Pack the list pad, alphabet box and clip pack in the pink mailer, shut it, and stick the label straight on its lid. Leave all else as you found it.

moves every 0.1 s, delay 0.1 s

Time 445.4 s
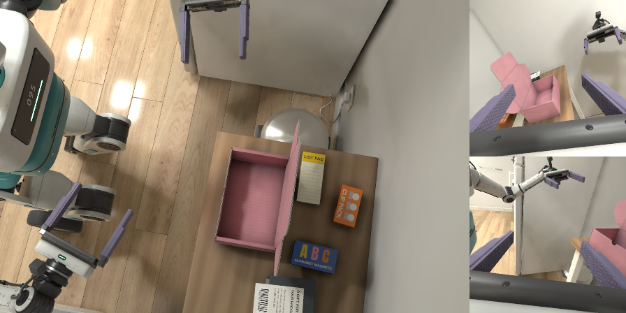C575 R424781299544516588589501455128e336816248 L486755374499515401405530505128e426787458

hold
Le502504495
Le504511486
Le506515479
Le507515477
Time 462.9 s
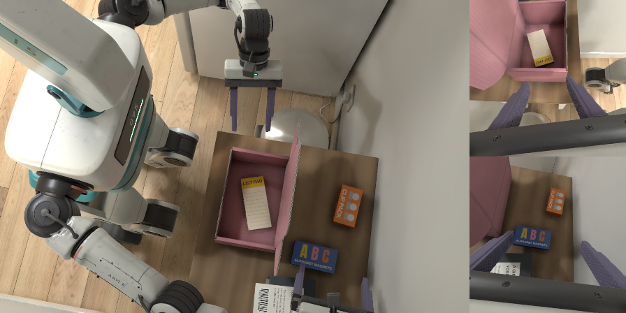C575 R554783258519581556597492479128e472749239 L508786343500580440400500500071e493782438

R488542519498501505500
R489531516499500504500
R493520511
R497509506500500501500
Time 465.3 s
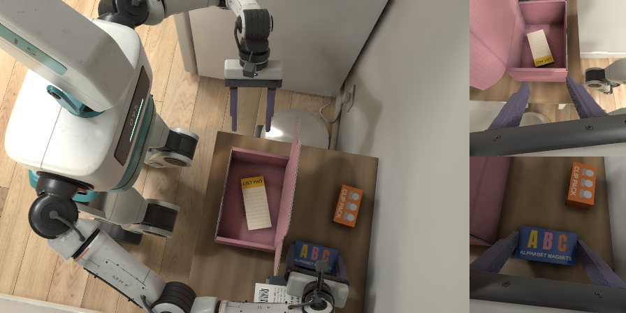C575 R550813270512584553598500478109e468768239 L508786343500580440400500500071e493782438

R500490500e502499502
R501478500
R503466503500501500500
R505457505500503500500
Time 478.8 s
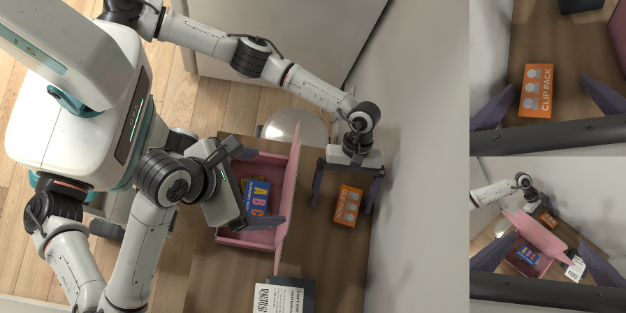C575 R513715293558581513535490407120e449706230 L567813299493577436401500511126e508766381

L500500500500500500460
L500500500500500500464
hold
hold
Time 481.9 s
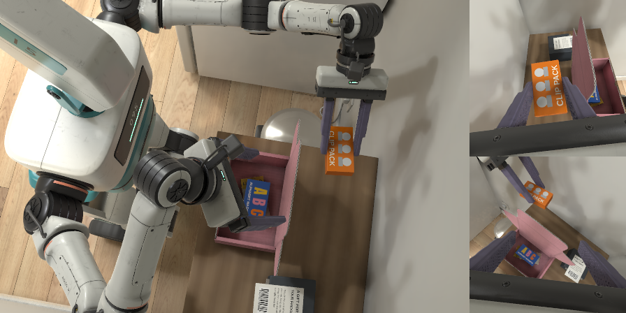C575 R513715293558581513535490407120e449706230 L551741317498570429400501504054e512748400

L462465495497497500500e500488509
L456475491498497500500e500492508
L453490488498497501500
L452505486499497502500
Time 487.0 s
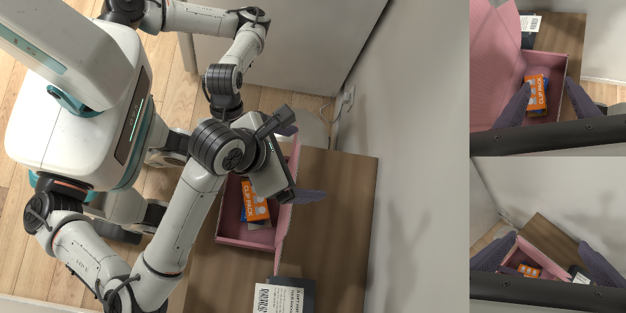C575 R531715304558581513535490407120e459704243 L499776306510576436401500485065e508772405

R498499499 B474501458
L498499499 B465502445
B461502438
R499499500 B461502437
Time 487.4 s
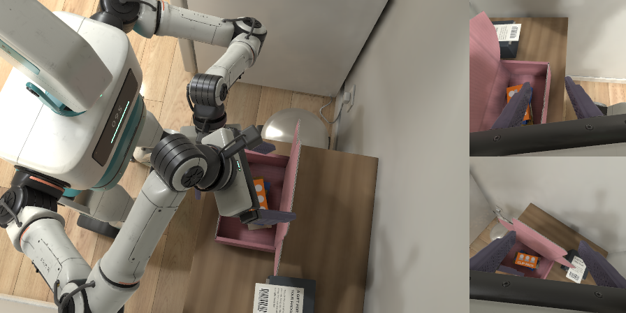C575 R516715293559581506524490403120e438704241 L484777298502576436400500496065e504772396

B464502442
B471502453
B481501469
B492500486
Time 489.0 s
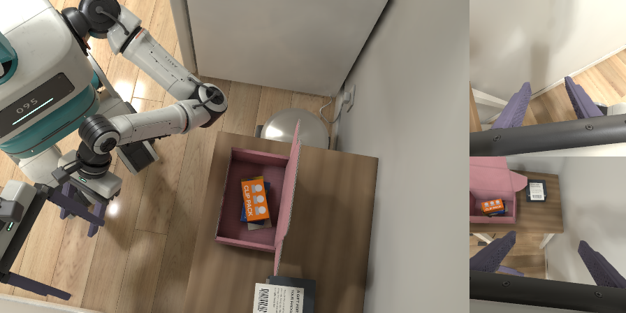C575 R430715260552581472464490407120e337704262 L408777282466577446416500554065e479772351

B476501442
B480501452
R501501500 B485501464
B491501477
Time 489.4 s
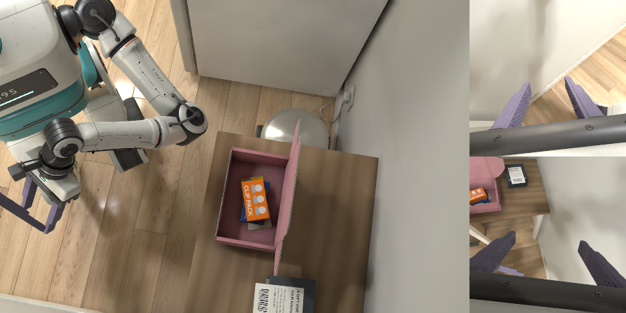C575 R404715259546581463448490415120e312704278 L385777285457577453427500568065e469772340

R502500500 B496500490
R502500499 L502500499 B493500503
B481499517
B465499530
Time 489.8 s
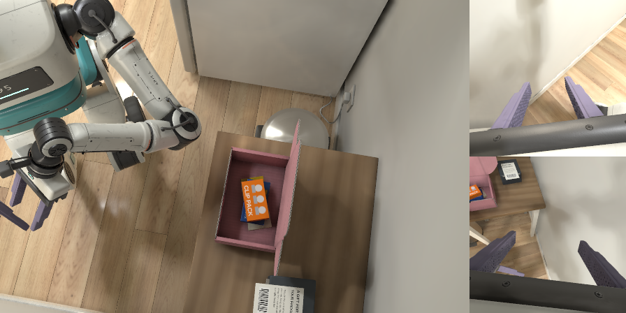C575 R398715260544581461445490417120e307704283 L381777287455577454429500571065e466772340

R500498504 L499499503500500500500 B453498540
L500499502 B446498546
B445498547
R500500500 B449498543
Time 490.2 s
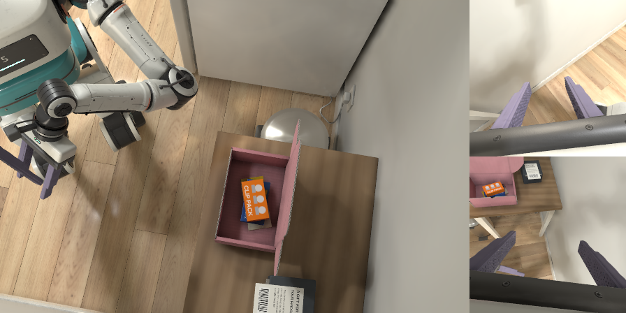C575 R404715283548581466455490411120e311704295 L383777308460577450422500562065e462772369

B459498535
B472499523
R500502497 B489500511
L500501498 B503500508
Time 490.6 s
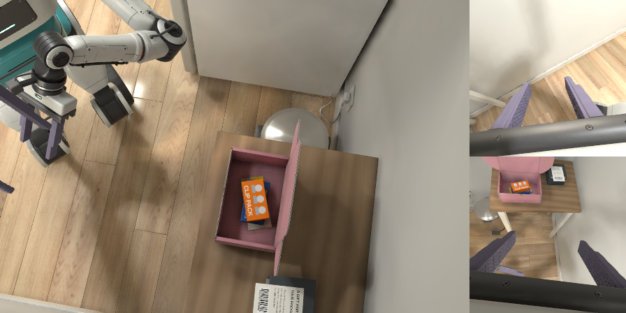C575 R406714306552581471465490407120e312703307 L383776328466576445415500553065e455772397

B514500516
L501501499 B523501530
B530501544
R502501500 B537502555
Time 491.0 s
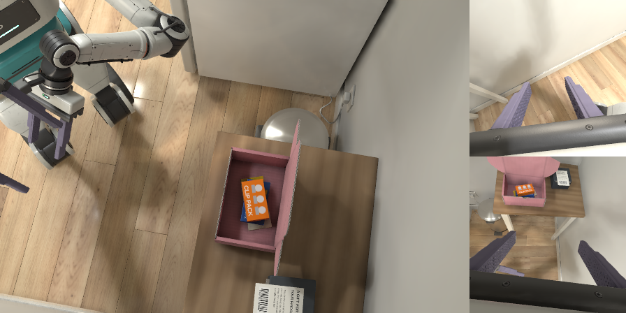C575 R414715305553581474470490405120e321704301 L390776326469577444413500549065e458772399

R501500500500499500500 B542502563
L501500501 B546503569
R501500501 B549504573
B550504574
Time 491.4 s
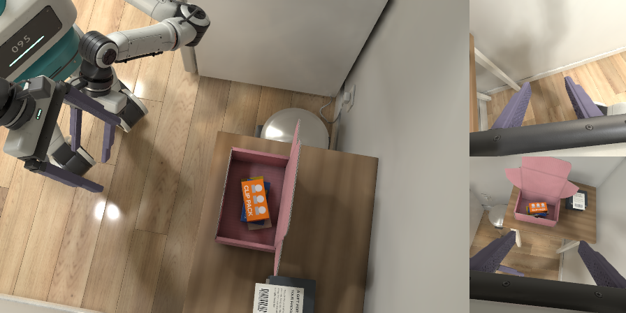C575 R446715307557581485489490401120e354704286 L418776323480577439405500532065e471772408

B549503573
B545503568
B541503561
B535502552
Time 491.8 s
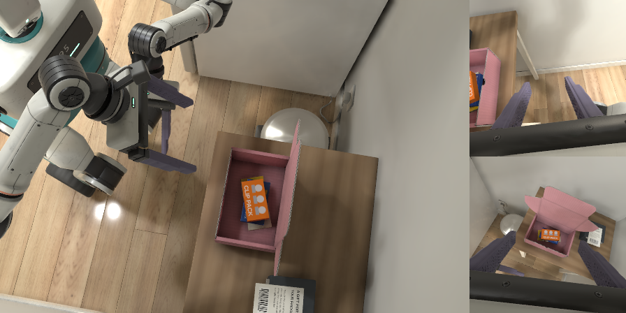C575 R482715318559581498511490401120e397704277 L452776327493577436401500510065e484772421

B528501541
R499500499 L499500499 B519500528
R498499499 B510500515
R498499498 L498500499
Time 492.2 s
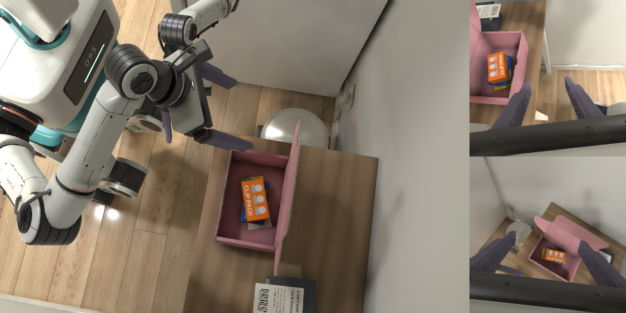C575 R502715327559581506524490403120e423704276 L471777333502577436400500497065e491772430

R498499499
hold
hold
hold
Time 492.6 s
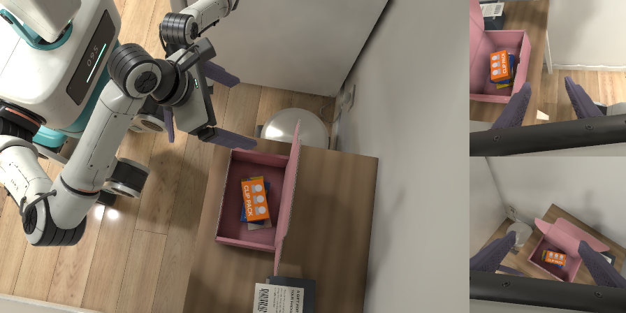C575 R502715327559581506524490404120e424704275 L471777333502577436400500496065e491772430

R501501493499495499494 L508499503501500500525
R502503485498489499500 L517497508503499499500
R503505477497485499500 L528495512505498499500
R504505474496483499500 L536494516507498498500
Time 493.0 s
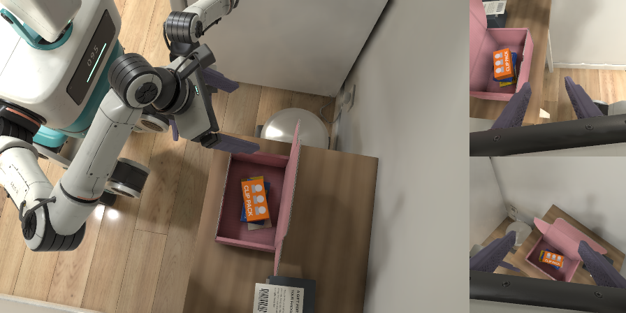C575 R503715324559580510532488406120e423706272 L475776334503578437400501496065e491771432

R504506472496483498500 L541493518509497497500
R504508471497482498500 L543492519510497497500e506473508
R504509469497482499500 L544493519511497497500e506470509
R504510469496482499500 L546494518511496497500e505467509
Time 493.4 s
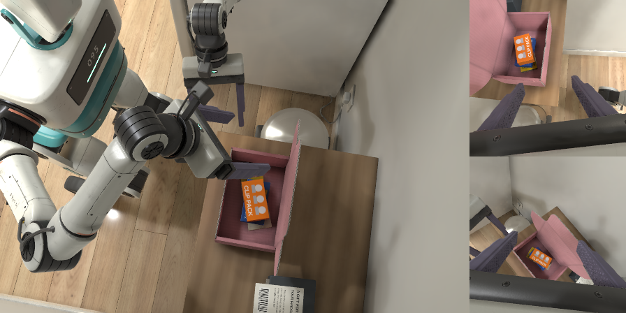C575 R505718312557580521555482418114e420714264 L492773342508585448400505492090e494762436

R505511468496482498500 L547496516512496497500e504465502
R505513467496482498500 L547497513512496497500
R506515467496482498500 L544499507511496497500
R506516468496482498500e502506498 L539501503510497496500e500475486
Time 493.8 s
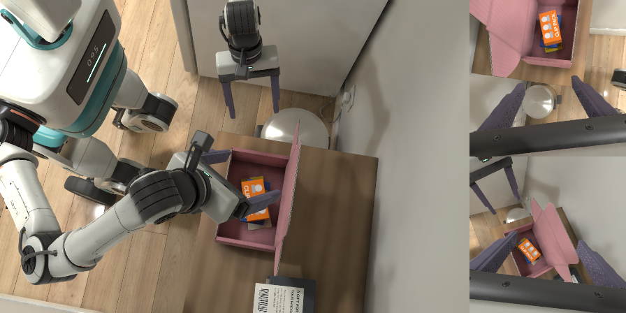C575 R507723298551580532575477438114e419720260 L512771349514592464401510488090e496749436

R507518469495482498500e506507501 L529502499508498497500e498478487
R507520471495482498500 L519501496505498498500
R508522476496482499500 L509501497
R507523481496483499500
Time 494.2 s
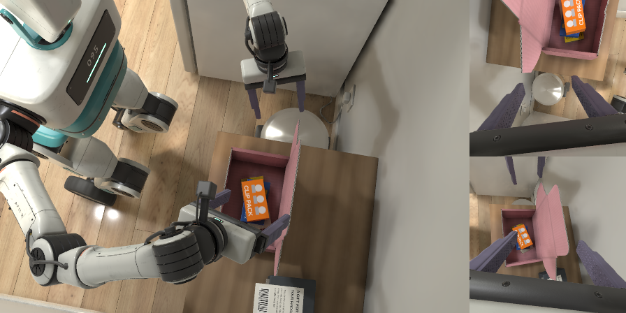C575 R510731284543581540588471462114e422723261 L526772349517596476402515486090e495740430

R506519487496486498500 L500500500
R505515492497490499500
R503508496498494500500
hold
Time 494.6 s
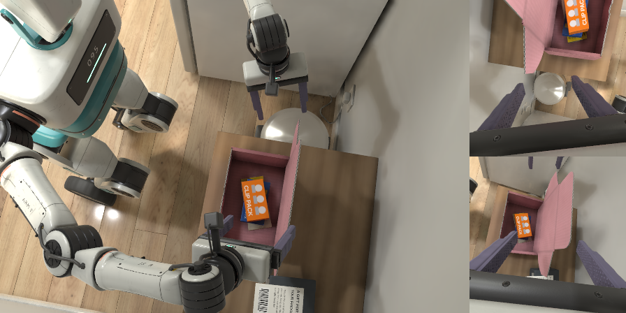C575 R512739278535582545594469483114e427724265 L526772349518596477402515486090e495740430

L500500500
R500500500
R501501500 L500500499
R503507503 L501502494
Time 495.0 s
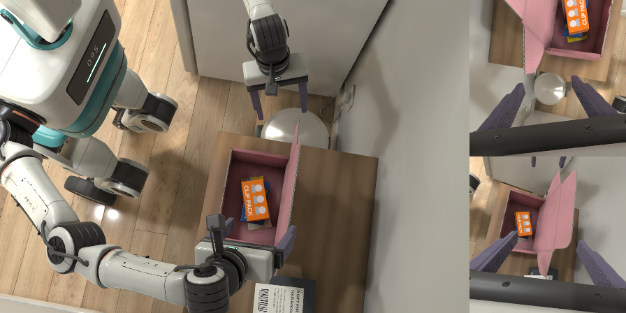C575 R513740278534582545594469485114e428724266 L526772349518595477402515486090e495740430

R506513507 L502504488
R508517509 L502505483
R508517510 L502505481
R507516509 L503505484
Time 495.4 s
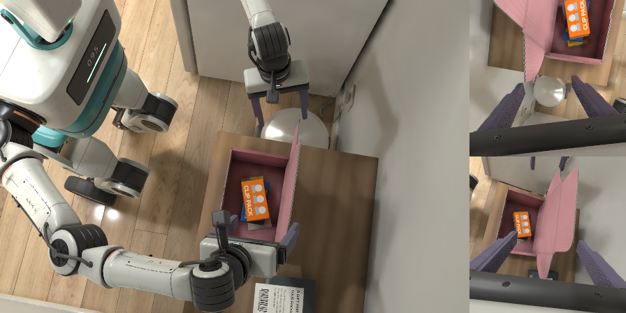C575 R515745280534582545594469485114e428727265 L527773344518596477402515486090e495740425

R505513507 L502504488
R503507504
L500500498500500499500
hold
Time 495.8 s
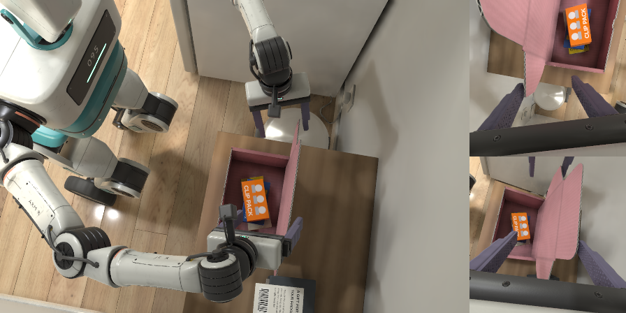C575 R517750283534582545594469485114e429730264 L528775339518596477402515486090e494740420

R500500500500500500460 L500500500500500500460
R500500500500500500460 L500500500500500500460
R500500500500500500460 L500500500500500500460
L500500500500500500460
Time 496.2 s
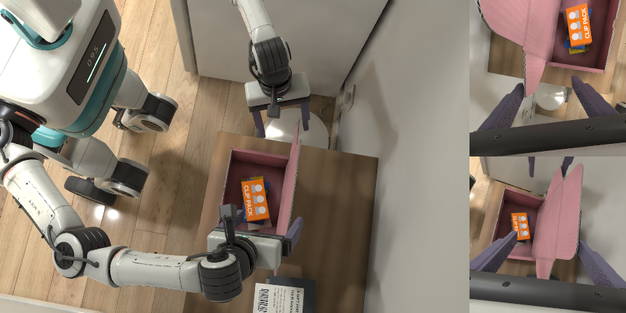C575 R517750283535582545594469485114e429730264 L528775339519595477402516486087e494740420

R500500500500500500460 L500500500500500500460
R500500500500500500460 L500500500500500500460
R500500500500500500460 L500500500500500500460
R500500500500500500460 L500500499500500500466
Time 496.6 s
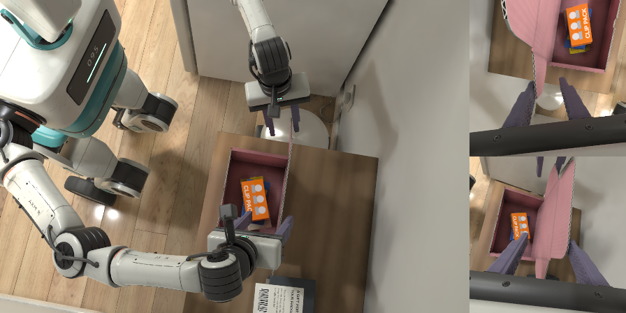C575 R517750283535582545594469485069e429730264 L528775339519595477402516486034e494740420

R500500500500500500460
R500500500500500500471
hold
hold
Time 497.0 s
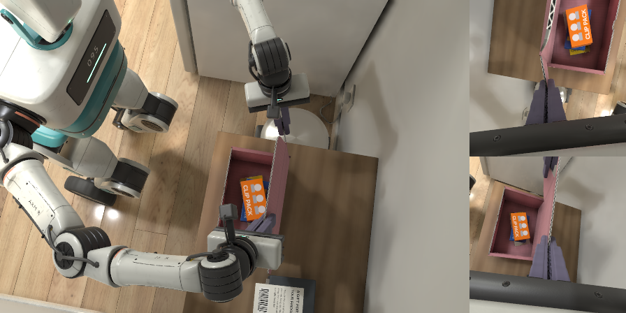C575 R517750284534582545594469485002e429730264 L528775339519595477402516486002e494740420

R500500499
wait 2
R499501499499500495500
R497502499498500489500
R495502499498500485500
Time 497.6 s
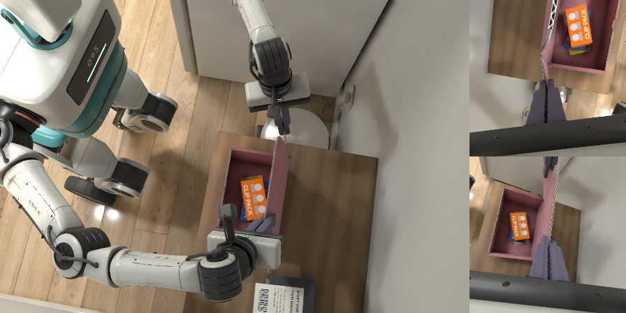C575 R517750284536582545593466485002e427732263 L528775339518596477402515487002e494740420

R495502499497500484500
R495503500497500483500
R495504500497500482500
R495504500497500482500
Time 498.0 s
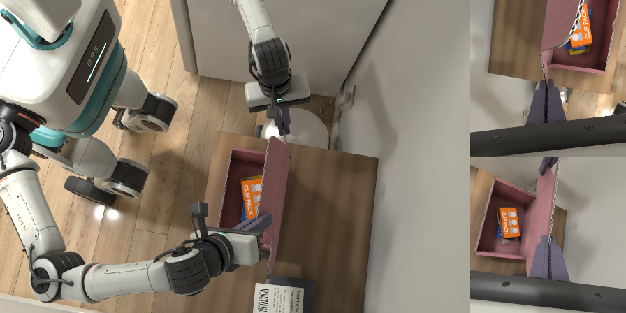C575 R515751284555572542583445487002e414741252 L528775339519595477402516487002e494740420

R495504500497500483500
R496505500497500483500
R496505500497500482500
R496505499497500483500
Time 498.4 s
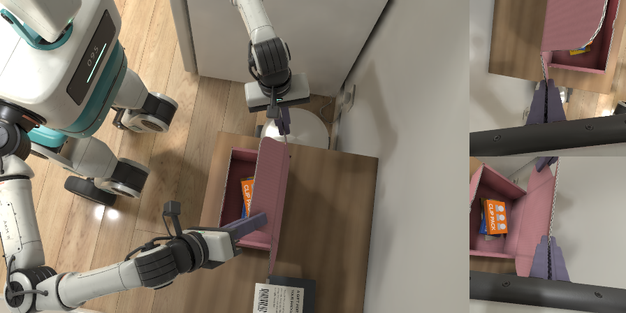C575 R513753284572557539565425489002e399750246 L528775339519595477402516487002e494740420

R496506499497500483500
R497506500497500483500
R497506500497500483500
R497506500497500483500
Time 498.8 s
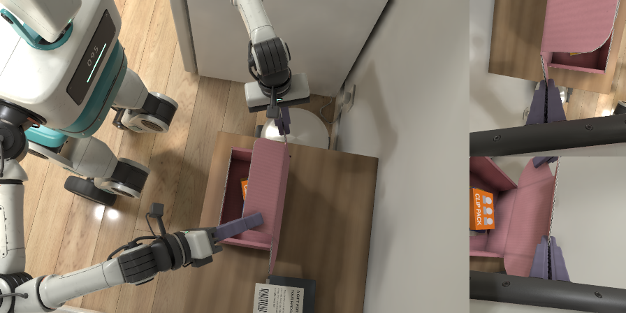C575 R512755284585536538542409493002e385755244 L528775339519595477402516487002e494740420

R497506500497500484500
R498505499497500487500
R499504499498500492540
R499501499500500501540
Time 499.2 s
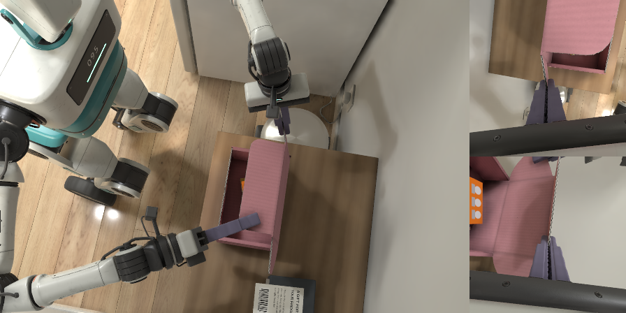C575 R511757285592516537519402497002e377759244 L528775339519595477402517487002e494740420

R500498499501500509540
R501496499502500515540
R501495500503500518540e520488499
R502494500503500519528
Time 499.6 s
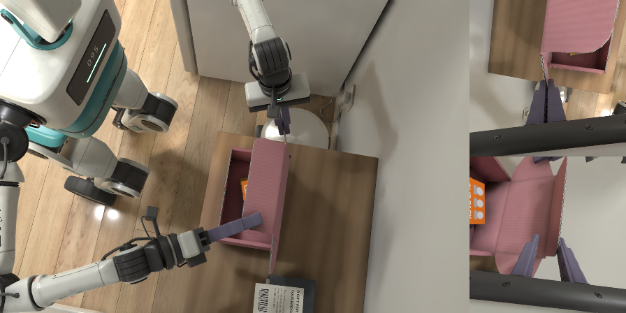C575 R512757284590524537528404495042e379757244 L528775339519596477402516486002e494740420

R502494499502500519500
R499491497502500519500
R494486494503500518500
R489480491503500518500
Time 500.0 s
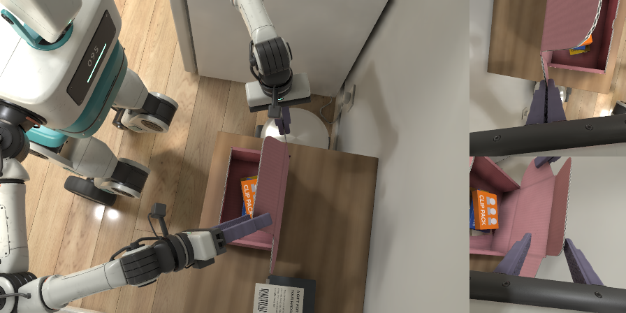C575 R512754283579548538554416492070e391752244 L528775339518596477402515486002e494740420

R485478486502501518500
R486482476500506515500
R488489465497511512500
R490498460496513511500
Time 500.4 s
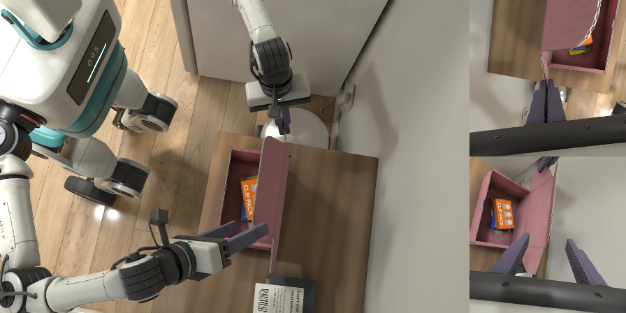C575 R507745277566565537573433487070e400743246 L528775339518596477402515486002e494740420

R493506460496514511500
R496514463496514511500 L500500500
R498519468497514512500
R501524474499512514500
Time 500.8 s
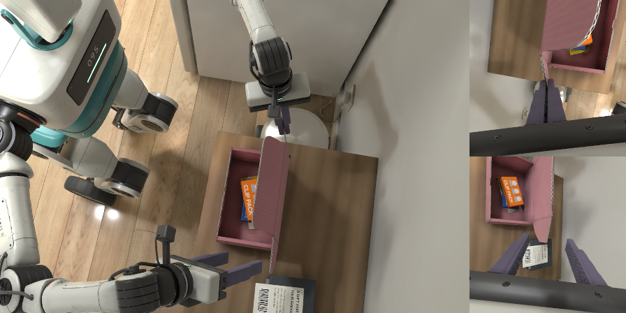C575 R503747260560577521580445475070e402738247 L528775339518596477402515486002e494740420

R505528481500510516500
R510533489501508517500
R513534496502506517500
R515534504502505516500
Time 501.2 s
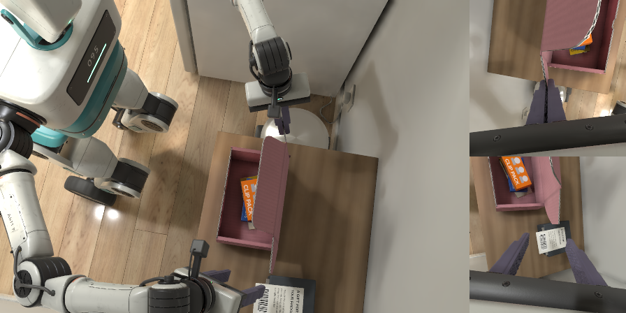C575 R505759251542590513585465462070e412736252 L528775339518596477402515486002e494740420

R517532510502503514500
R515524516501502508500
R513514520500501503500
R510507519
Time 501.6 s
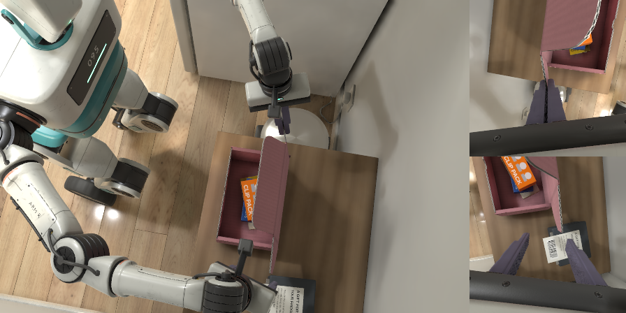C575 R512772255524596514589484457070e427735262 L528775339518596477402515486002e494740420

R508505516
R504503509
hold
R500500500
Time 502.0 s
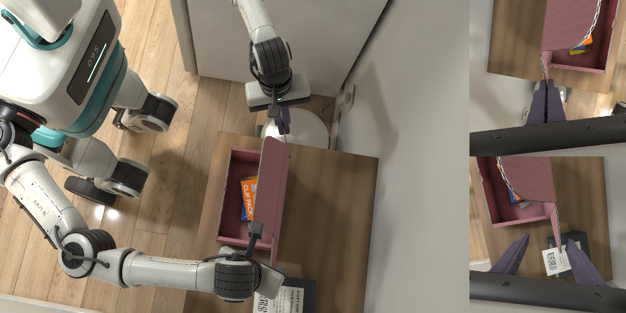C575 R515775262524596514589484456070e430736264 L528775339518596477402515486002e494740420

R500500500500500500460
R500500500500500500460
R500500500500500500460
hold
R500500500500500500460
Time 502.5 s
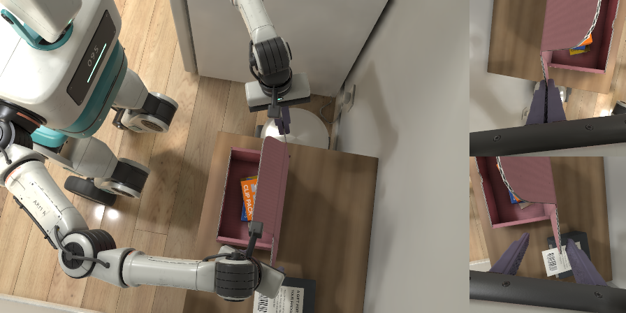C575 R515775262524596514589484456065e430736264 L528775339518596477402515486002e494740420

R500500500500500500460
R500500500500500500469
hold
hold
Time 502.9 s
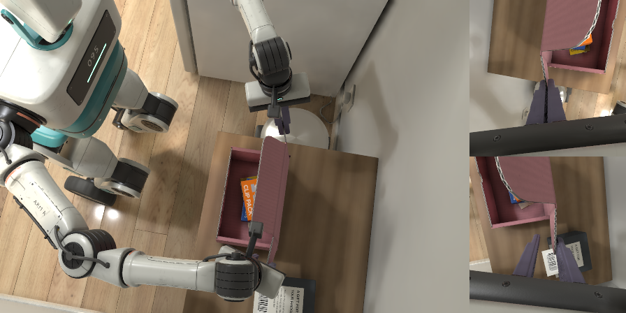C575 R515775262524596514589484456029e430736264 L528775339518596477402515486002e494740420

hold
hold
hold
R499500501501505499500 L498500499499495500500
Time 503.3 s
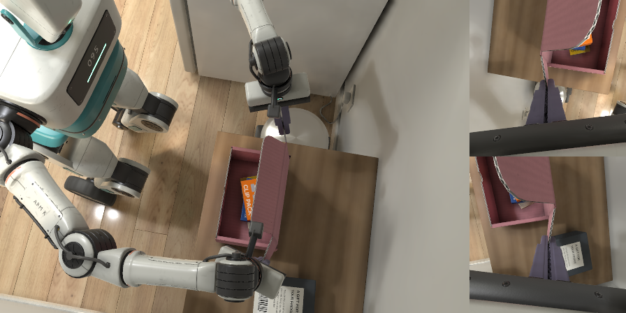C575 R515775262523596514589485456002e430736264 L528775339518595477402515486002e494740420

R497500503502510499500 L496500499498490500500
R495501504502514499500 L494500498498486500500
R494501504503516499500 L492500497497484500500
R494501505503517499500 L492501497497483500500
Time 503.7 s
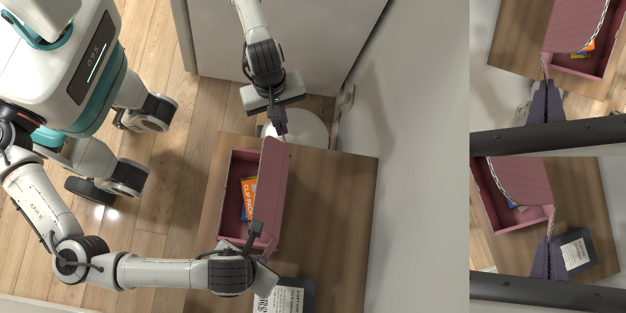C575 R514775263526596512580485442002e427737261 L526775338522595477406515470002e494741421

R494501505503517500500 L492501496497483501500
R495501506503517500500 L492501496497483501500
R495501506503518500500 L493501495497483501500
R495501507503518500500 L493501495497483501500
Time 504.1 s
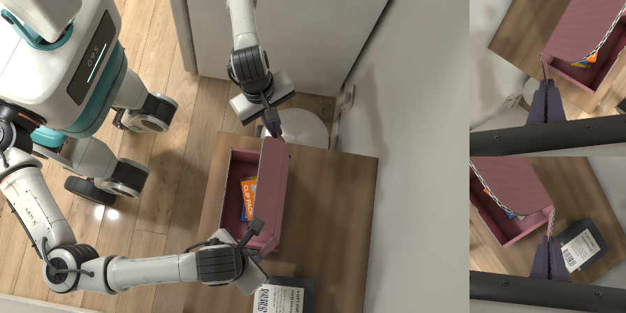C575 R511775266530595509563488423002e422740257 L523776337527594480417513446002e494741419

R496501507503517499500 L493501495497483501500
R496501507502517499500 L494501494497483500500
R497501507503517500500 L494500494497483501500
R497501507503517500500 L495500493497483501500e497495491
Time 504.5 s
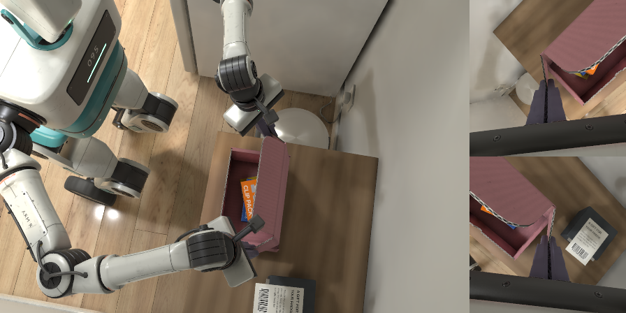C575 R509776269533594505540491409002e419741255 L520776335532593484434509426002e493741416

R498501507502518499500 L496500493497483500500e497490491
R498500508502518499500 L496500493497483500500e496492489
R498500508503517499500e497498498 L495500493497483500500e495496488
R499501508503517498500e498498499 L496501493496483500500e496494490
